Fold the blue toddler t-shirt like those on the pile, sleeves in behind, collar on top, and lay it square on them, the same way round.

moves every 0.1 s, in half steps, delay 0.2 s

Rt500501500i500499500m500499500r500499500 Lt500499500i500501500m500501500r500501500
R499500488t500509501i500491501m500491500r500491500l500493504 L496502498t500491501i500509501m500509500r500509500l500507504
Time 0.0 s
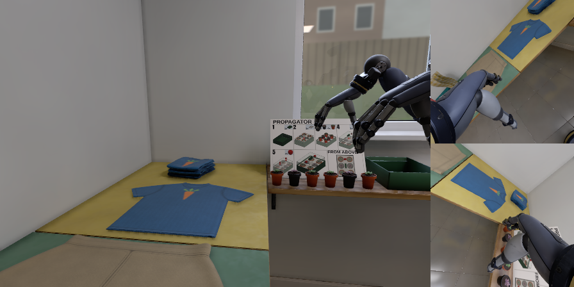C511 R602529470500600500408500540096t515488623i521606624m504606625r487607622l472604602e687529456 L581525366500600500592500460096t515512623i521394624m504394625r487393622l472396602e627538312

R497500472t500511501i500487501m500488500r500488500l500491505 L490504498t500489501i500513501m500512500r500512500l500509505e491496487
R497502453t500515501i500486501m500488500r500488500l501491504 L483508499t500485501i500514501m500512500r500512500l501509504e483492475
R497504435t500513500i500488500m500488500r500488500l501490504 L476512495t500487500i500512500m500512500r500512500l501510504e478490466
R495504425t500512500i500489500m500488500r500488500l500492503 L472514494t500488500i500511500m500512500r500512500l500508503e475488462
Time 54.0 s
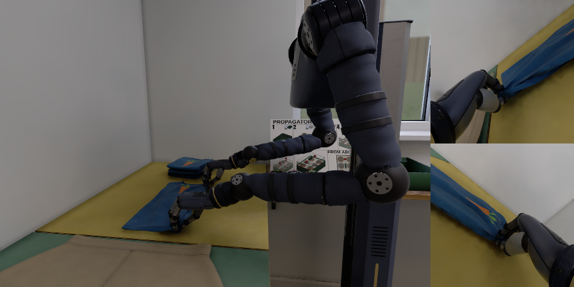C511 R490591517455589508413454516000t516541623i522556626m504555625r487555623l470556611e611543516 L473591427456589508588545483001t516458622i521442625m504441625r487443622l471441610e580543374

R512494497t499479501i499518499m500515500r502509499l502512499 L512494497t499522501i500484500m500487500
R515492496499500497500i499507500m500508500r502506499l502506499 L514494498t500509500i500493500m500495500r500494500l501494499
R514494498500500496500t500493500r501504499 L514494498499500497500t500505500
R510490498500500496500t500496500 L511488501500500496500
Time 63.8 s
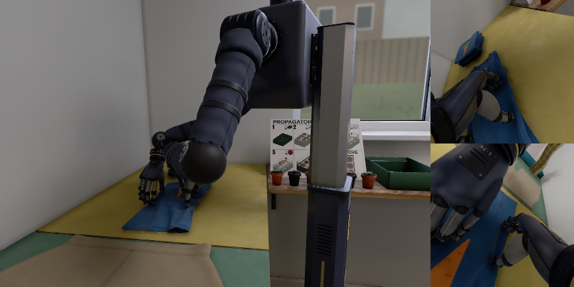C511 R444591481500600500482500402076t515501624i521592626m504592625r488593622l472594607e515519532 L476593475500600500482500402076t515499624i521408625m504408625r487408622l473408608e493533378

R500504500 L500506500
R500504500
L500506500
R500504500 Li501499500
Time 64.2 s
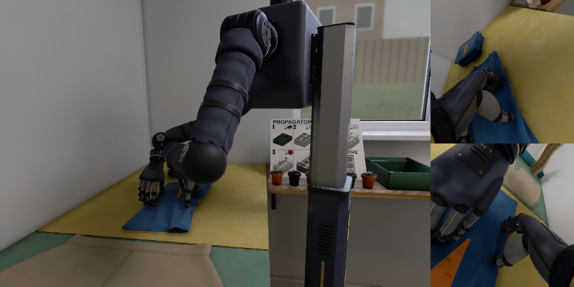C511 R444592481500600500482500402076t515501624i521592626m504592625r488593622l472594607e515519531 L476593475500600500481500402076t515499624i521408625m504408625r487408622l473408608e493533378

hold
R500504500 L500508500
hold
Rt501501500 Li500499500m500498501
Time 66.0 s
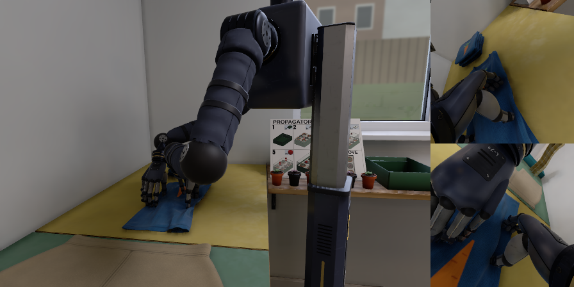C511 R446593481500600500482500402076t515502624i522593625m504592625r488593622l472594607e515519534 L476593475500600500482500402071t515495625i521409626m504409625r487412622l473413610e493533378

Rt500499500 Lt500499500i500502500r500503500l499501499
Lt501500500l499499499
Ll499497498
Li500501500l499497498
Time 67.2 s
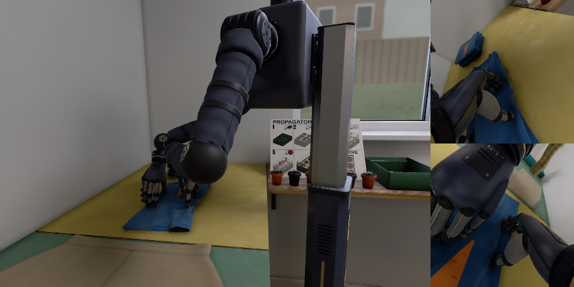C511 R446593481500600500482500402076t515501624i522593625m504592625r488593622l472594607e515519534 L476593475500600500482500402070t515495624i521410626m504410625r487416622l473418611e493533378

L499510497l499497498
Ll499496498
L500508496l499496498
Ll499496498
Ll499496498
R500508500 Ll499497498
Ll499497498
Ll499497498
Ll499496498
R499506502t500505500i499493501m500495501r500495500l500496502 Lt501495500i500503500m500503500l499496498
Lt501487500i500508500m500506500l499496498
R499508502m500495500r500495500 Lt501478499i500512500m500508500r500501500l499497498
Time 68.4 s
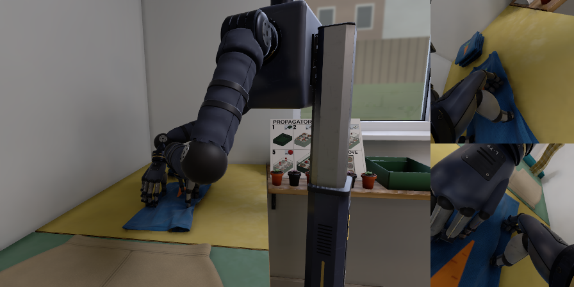C511 R446593480500600500482500402076t515501624i522593625m504592625r488593622l472594607e515519534 L476593475500600500482500402070t515496624i521410626m504411625r487416622l473418611e493533378

Rt500501500i500501500m499500500r500496500l500496501 L499510497t501477498i500513500m500509500r500502500l499498498
Rt501513500i500494500m500496500r500496500l500496500 Lt501485498i500510499m500508500r500506500l499502498
Rt501526499i500488500m500493500 L499508497t501494499i500509499m500509500r500509500l500507498
Rt502532497i500484499m500491500r500498500l500498500 Lt501500500m500508500r500510500l500508499
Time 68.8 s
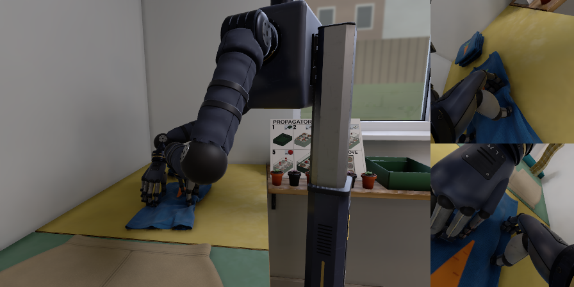C511 R446593480500600499482499402071t515503624i521588626m504590625r488586622l472588609e515519534 L476593475500600500482500402044t515477624i521419626m504418625r488417622l473418611e493533378

Rt501524496i500487498m500491499r500495500l500496500 L500508496t500502501r500508500l500507500
Rt501513497i500489498m500490499r500489500l500489500 Lt500503501m500504500r500506500l500505500
Rt500501500i500492499m500491500r500487500l500488500 Lm500503500
Rt499495502i500495501r500490500l500491500 Lm500503500r500502500l500502500
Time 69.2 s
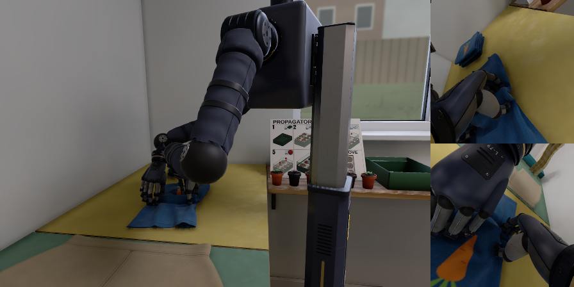C511 R446593480500600499482499402031t516532622i521575625m504581624r488582622l472583609e515519533 L476593476500600501482501402035t515475623i521425625m504425625r488429622l472427609e493533378

Rt499494502i500498501r500494500l500494500 Lt500504500r500502500l500502500
R501506503m500497500r500496500l500495500
Rt500496501i500498500m500497500r500496500l500496500 Lt500504501
Rt500496501i500499500m500499500r500499500l500499500 Lt500504501i500500501m500501501r500499500l500499500
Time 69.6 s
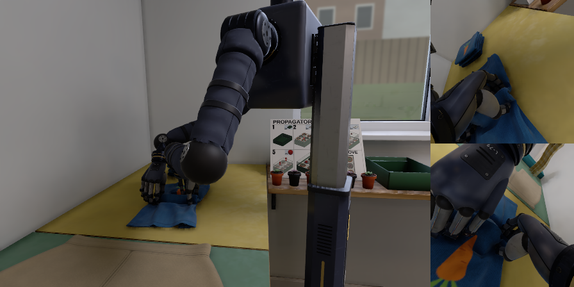C511 R446593480500600499482499402028t516529623i521570625m504574625r488569622l472571609e515519533 L476593476500600500482500402035t515476623i521426625m504426625r488432622l472430609e493533378

Rt499491501i500504500m500503501r500506500l500506500 Lt500506501i500497501m500498501r500494500l500494500
Rt499487501i500509500m500507501r500511500l500512500 Lt500509500i500495500m500494500r500489500l500488500
Rt500487501i500510501m500507501r500511500l500513500 Lt500509500i500494500m500493500r500489500l500489500
Rt500487501i501510501m500507501r500508500l501508500 Lt500508500i500494500m500493500l500493500
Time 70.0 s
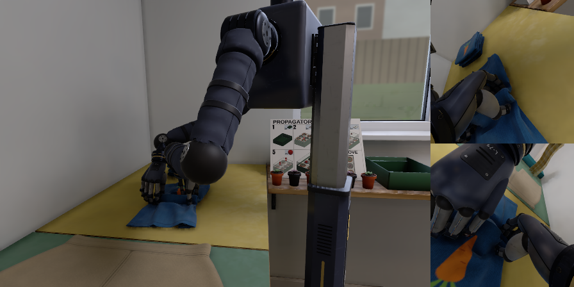C511 R446593480500600499482499402034t515524624i521572625m504574625r488573622l472575609e515519534 L476593475500600500482500402040t515480624i521425625m504425625r488427622l472424609e493533378

Rt500489500i501508500m500506500 Lt500507501i500494501m500494501
Rt500491500m500506500 Lt500506501i500494500m500495501
Rt500493500i500505500 Lt500506501
Lm500496501
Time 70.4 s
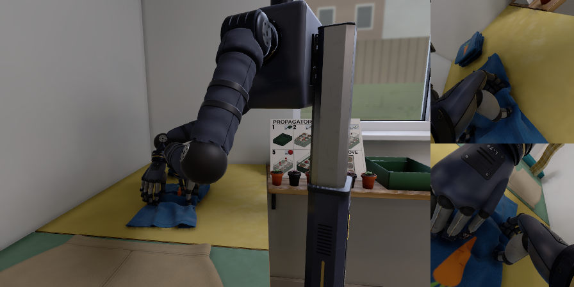C511 R446593481500600500482500402053t515513624i521581625m504581625r488580622l473583609e515519534 L476593475500600500482500402051t515486624i521421625m504420625r487420622l472417609e493533378

Li500497500
Rt500500501i500501500r500497500l500497500 Lt501504500
Rt500507500i500497500m500499500r500496500l500496500
Rt501512499i500494500m500497500 Lt501501500i500500501m500498501r500503500l500503500
Rt501516498i500493500m500496500 Lt501494499i500503500m500501500r500504500l500505500
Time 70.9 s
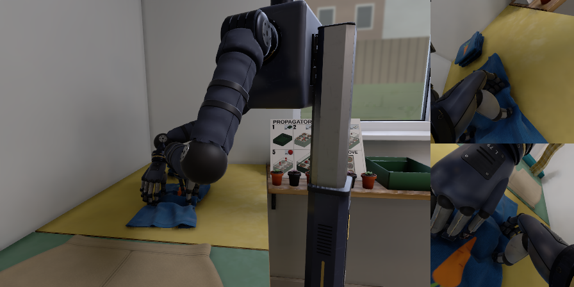C511 R446593481500600500482500402056t515511625i521582625m504582625r488579622l473581609e515519534 L476593475500600500482500402054t515487625i521418625m504419625r487420622l472417609e493533378

Ri500493499l500499500 Lt501491499i500505500m500502500
Rt500507499i500494499m500496500r500497500l500497500 Lr500503500
Rt500500501r500495500l500495500 Lt500496500m500502500l500502500
Ri500497500m500497500 Lt500497500m500502500r500503500l500502500
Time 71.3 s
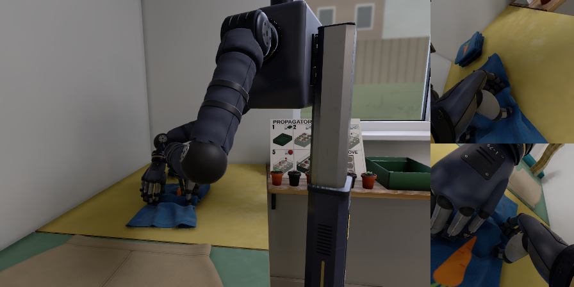C511 R446593480500600499482499402038t516525623i521578625m504579625r488577622l473579609e515519533 L476593475500600500482500402048t515483624i521420625m504420625r488423622l472422609e493533378

R501508503t500504500i500495500m500496500r500497500l500497500 Lt501489499i500508500m500505500l500502500
Ri500495500m500496500r500498500l500497500 Lt502478495i500514498m500508499l500502500
Rt500502500i500496500r500498500 L499510497t502475494i500515498m500509499r500502500l500502500
Rt499500500m500497500r500497500l500497500 Lt501484496i500513498m500508499r500505500l500505500
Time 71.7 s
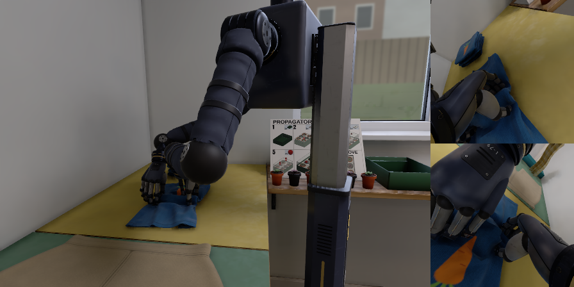C511 R446593480500600499482499402033t516526624i521574625m504576625r488572622l473574609e515519534 L476593475500600500482500402039t515477624i521423625m504423625r488426622l472424609e493533378

Rt500499500r500497500 Lt500498500i500506499m500505500r500506500l501506500
Ri500499500l500498500 Lt499505503i500503500m500504501r500507500l501507500
Rt500498500 Lt499507503i500501501m500502501
Lt499507503i500500501r500504499l500504500
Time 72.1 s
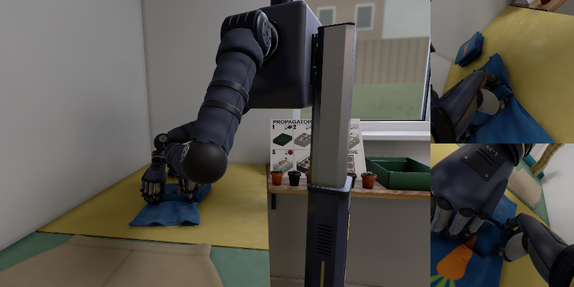C511 R446593480500600499482499402031t516526623i521572625m504573625r488568622l473571609e515519534 L476593476500600501482501402013t517461620i521434624m504431624r488431622l472430609e493533378

Rt500498501 Lt499506502m500502501r500503499l500503500
Rt500497501m500500501 Lr500503500
Ri500500501 Lt500504501l500502500
Rt500498500 Lm500502500r500502500
Rt500505500i500496500m500498500r500499500l500499500 Lt500504501r500500499l499500500
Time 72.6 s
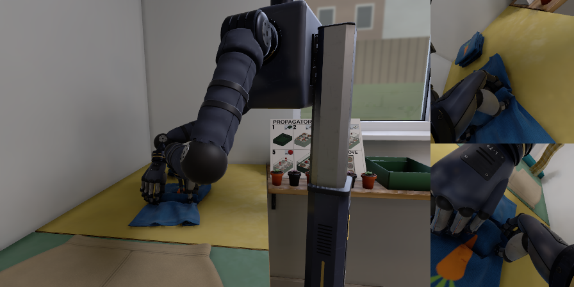C511 R446593480500600499482499402031t516526624i521572625m504573625r488568622l473570609e515519533 L476593476500600501481501402020t515468623i521434625m504432625r488437622l473436609e493533378

Rt501513497i500492498m500495499 Lt500505501i500499500m500501500r500497500l500497500
Rt501519495i500489497m500494498 Lt500506501i500498500m500499500r500494500l500494500
Rt501515496m500494499r500498500l500498500 Lt500506501i500498501r500494500l500494500
Rt500505499i500495500r500497500l500497500 Lt500507501i500498501l500496500
Rt499497502i500499501r500497500l500497500 Lt499507501i500498501
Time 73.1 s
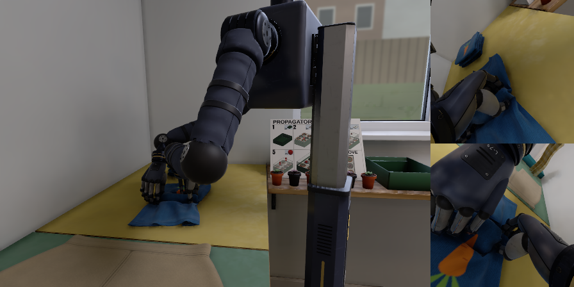C511 R446593480500600499482499402012t516539621i521564624m504568624r488567622l473569609e515519533 L476593476500600501481501402022t515470624i521433625m504432625r488434622l472432609e493533378

R501508503t499494502i500500501m500499501r500497500l500497500 Lt499507501i500497501m500500501
Rt499494502i500501501r500497500l500497500 Lt500507501
Rt499494502 Lm500500501
Rt500495502i500502501r500498500l500498500 Lt500506501i500497501
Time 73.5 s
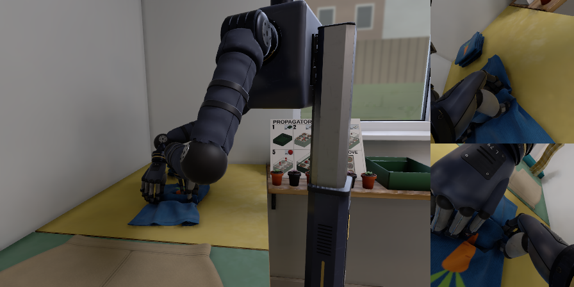C511 R446593480500600499482499402011t516538622i521562624m504566624r488563622l472565609e515519533 L476593476500600501481501402026t515473624i521433625m504432625r487431621l472429609e493533378

Li500496501
Rt500497501i500502501r500499500 Lt500501500i500501500m500502500r500502500l500503500
R500508504t500502499i500499500m500498500r500499500l500499500 Lt500496500i500504500m500505500r500505500l500505500
Rt501508498i500496499m500496500 Lt500495500i500504500l500505500
Rt501510496i500494498m500496499 Lm500505500r500504500
Rt501508497r500499500 Lt500497500m500501500r500503500l500502500
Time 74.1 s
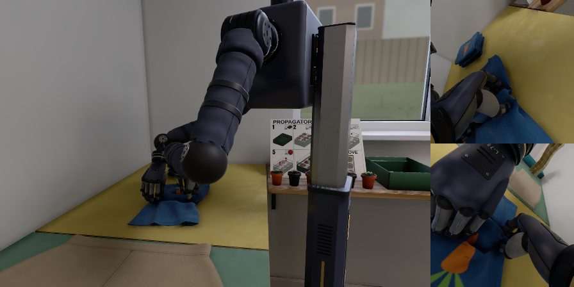C511 R446593480500600499482499402012t516536623i521562625m504565624r488560622l472562609e515519533 L476593476500600501481501402026t515475624i521435626m504433625r487434621l472433609e493533378

Rt500504499i500496499m500498500l500499500 L500508496t501489497i500507498m500503499r500506500l500506500
Rt500502500r500499500 Lt502479493i500513496m500506498
Ri500497500 L499510497t502477492i500513496m500507498r500504500
Rt500501500i500498500r500499500l500499500 Lt502486496i500508498
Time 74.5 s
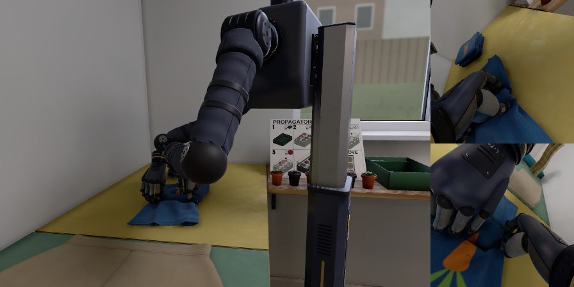C511 R446593480500600499482499402005t516541621i521560624m504562624r488559622l472561609e515519533 L476593475500600500482500402016t515468624i521439625m504436625r487440621l472438610e493533378

Rt499499500i500499500 Lt501491497i499506498m500503499r500502500l500501500
Rt499498501r500499500l500499500 Lt501494499i499506499m500501500r500502500l500502500
Rt499496501i500500501 Lt501497499i499504499r500503500
Ri500501501m500500501 Lt501499500i500503499
Rt500505499i500496499m500498500r500499500 Lt501489497i500508498m500503500l501501500
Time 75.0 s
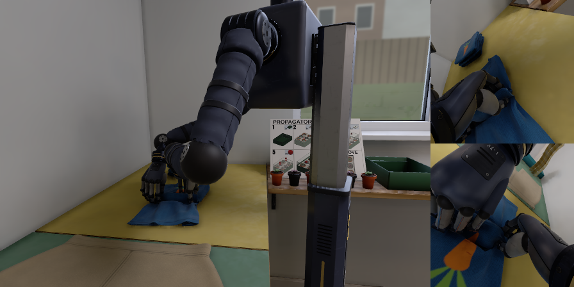C511 R446593480500600499482499402007t516539622i521560625m504562624r488558622l472560609e515519533 L476593475500600500482500402008t515463623i521441625m504440624r487444622l472442609e493533378

Rt502518493i499490496m500495498l500499500 Lt503478491i500514495m501506498
R501508503t503526488i499485494m500492497 Lt504473488i499517494m501507498
Rt503524488m500492497r500499500 Lt504473487i499517493m501508497r500502500l500502500
hold
Ri499485495r500499500l500499500 Lt503473487i498518493m500508497r500503500l500502500
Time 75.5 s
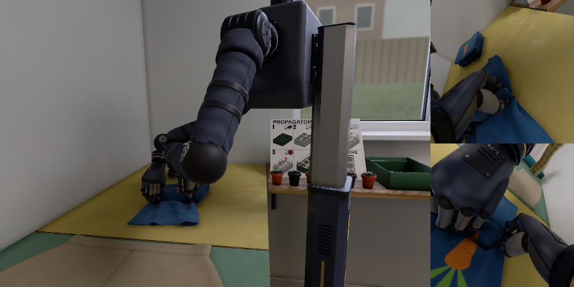C511 R446593480500600499482499402002t516542622i521559624m504560624r488557622l472559609e515519533 L476593475500600500482500402005t516462623i522442625m505442624r487445622l473444610e493533378

Rt503524488m501492498r500499500 Lt503472487
Ri500484494l500499500 Li498519493m500508497r500503499l500501500
Rt503525487i500484494m500492497r500498500l501498500 Lm500508497l500501500
Ri500483494m500492497 Lt504471486i500520492m500509497r500503499l500502500
hold
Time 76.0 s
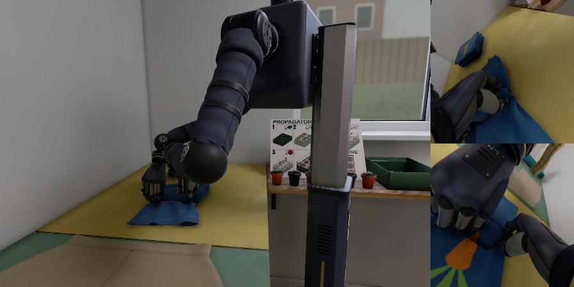C511 R446593480500600499482499402001t516542622i521558625m505559625r488556622l472558609e515519533 L476593475500600500481500402004t515462623i520443625m504443624r487446622l473445609e493533378

Rt503526487l500499500 Lt504470486
Rm500491497r500499500 Lr501503500
Ri498483493l500499500 Ll500501500
Rt503527486r500499500 Li504520492m501509496
Rm501491496r500499500l500499500 Lt505469485
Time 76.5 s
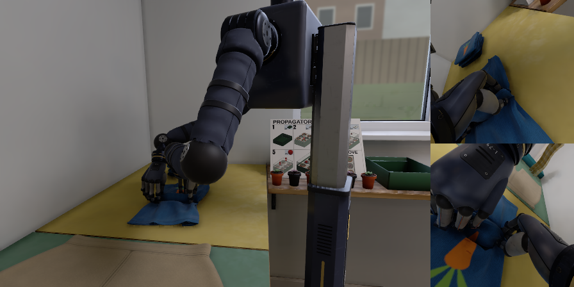C511 R446593480500600499482499402001t517542622i521558625m504558625r488554622l473556609e515519533 L476593475500600500481500402004t514462623i516443625m503444625r487448623l472447610e493533378

Rt503527486
Ri500482493 Lt503468485
Lr500503499
Li492517493l500501500
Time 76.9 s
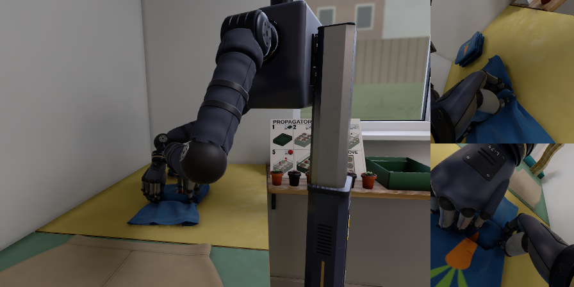C511 R446593480500600499482499402001t516542622i521558625m504558625r488553622l472555609e515519534 L476593475500600500482500402003t517463624i528445625m504444625r487448623l472448609e493533378

R501506503 L502508496
R501502503 L502504496i494519492
R501496503e498492510 L499496497i499521491m501510496
R499488502t503528486e494486517 L496488498r501503499
R499478502r500499500e493484521 L497480501
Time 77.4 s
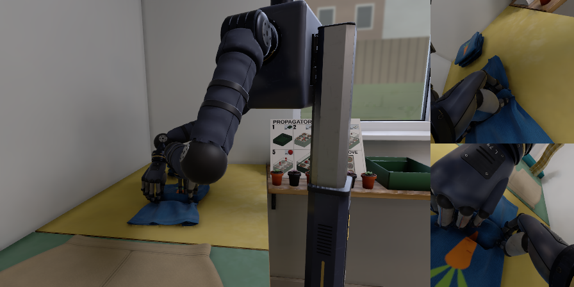C511 R446593480500600500482500402001t517542622i522558625m504558625r488553622l472555609e515518535 L476592475500600500481500402004t515462624i520443626m503444625r487448623l472449610e493533377

R500470500l500499500e492480523 L500472500t505468484i500522491
R501464498i498481492e491476524 L500466500l500501500
R501460498503500499500m500491496e493476525 L500460500502500501500
R502458501e494480523 L500458500t504467484r500503499
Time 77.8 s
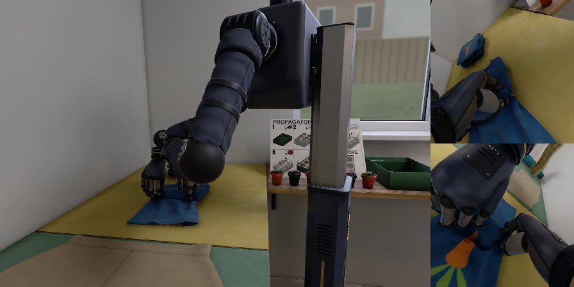C511 R446588481500600500482500402001t517542623i522558626m504558625r488552622l472554609e513514540 L476588475500600500481500402003t515463624i520444626m504445625r487449623l472449610e492531377

R500456500e496480523 L502456501
R499454502 L502454501501500498500m501510496
R502454501503500499500 L500454500503500499500
R500454500 L499454502
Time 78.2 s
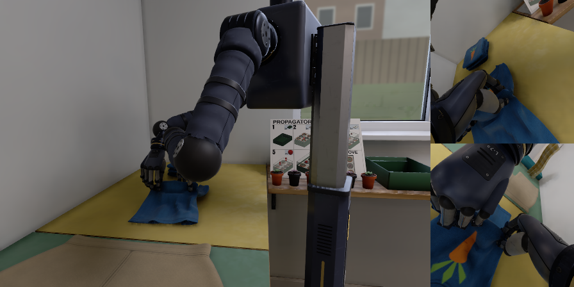C511 R446578481500600501482501402001t516542623i521558625m503558625r488552622l472554609e512510545 L476578475500600501481501402003t515463624i521444626m504445625r487450623l472450610e489530375

R500454500m501491496 L499454502503500499500i499522490
R499454502t503528485 L500456500
R501454503503500499500 L502456501503500499500
R501454503 L503454503
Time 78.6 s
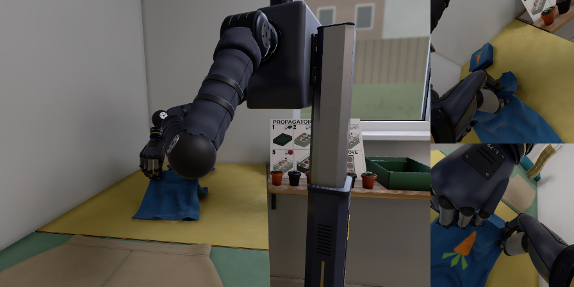C511 R446568481501600502482503402001t516542623i521558625m503557625r488552622l472554609e511505548 L476568475501600503481503402003t515463624i519444626m504445625r487450623l472450609e487528374

R502454505503500499500 L499452506503500499500
R500452509503500499500e493468516 L498452508503500499500
R500452513504500500500 L501452512504500500500
R501454516505502498500 L502454514504502500500
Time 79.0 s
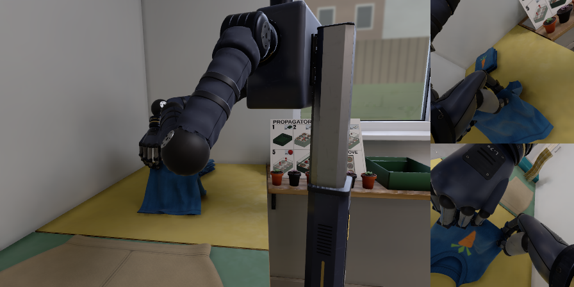C511 R446559482501600504482504402001t516542623i521558625m504557625r488552622l472554609e510502551 L476559476501600504481504402003t515463624i518444626m504445625r487450623l472450609e484527375

R501454516 L501454516505502498500
R500456520503500499500 L501456518505500498500
R502458521504500500500 L502460521505500498500t505466484e488508525
R503462523505502498500 L502462521505502498500e489510528
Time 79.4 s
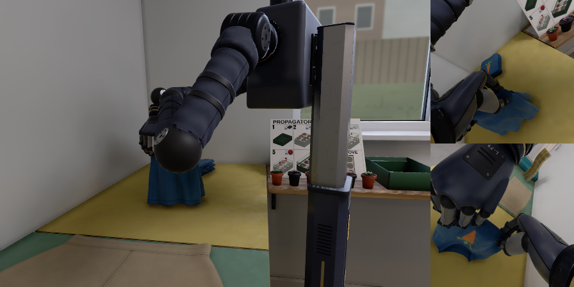C511 R446548485502600507481507402001t516542623i521558625m504557625r488552622l472554609e509494555 L476548480502600508481509402003t515463624i518444626m504445626r487450623l472450609e479526379

R503466523505502498500 L502466521504502500500l500501500
R502470525 L502468525504502500500m501510495r500503499
R502472529503502499500 L502472529505502498500
R503472537505504498500 L503474532505502498500m500511495
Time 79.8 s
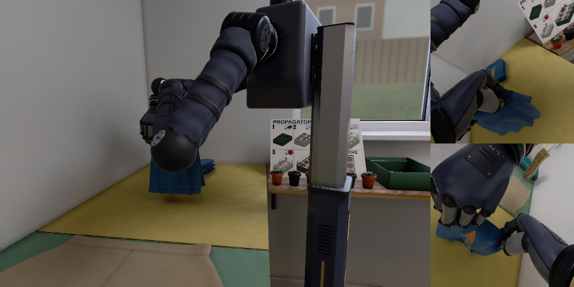C511 R446540491502599511480511403001t516542623i521558625m504557625r488552622l472554609e509489559 L476540484503599512480512403003t515463624i518444626m504445626r487450623l472450610e476528385

R502474538505504498500 L502476534507502499500
R504480539504502500500 L502478534507504499500r501502499
R503484537504502500500 L502482534i501523490
R504486535503504497500 L503486532504502500500t505466483
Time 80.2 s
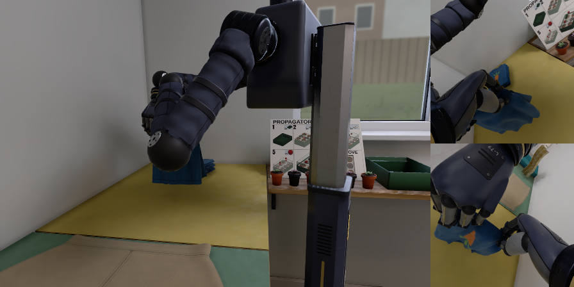C511 R447534498503599514478514403001t516542623i521558625m504557625r488552622l472554609e511486563 L477534492504599517478517404003t515463624i518444626m503445626r487451622l472451609e473530393

R502488529 L503490528504502500500
R502490525503502499500 L503492523503502499500
R502494519 L501494516503502499500
R502496514 L501496512
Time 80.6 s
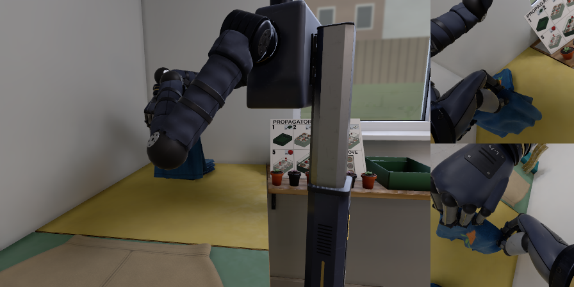C511 R447531506505599515476516404001t516542623i521558625m504557625r488552622l472554609e513484566 L477532498505598519476520405003t516462624i521443627m503445626r487451622l472451609e471530400

hold
hold
hold
hold
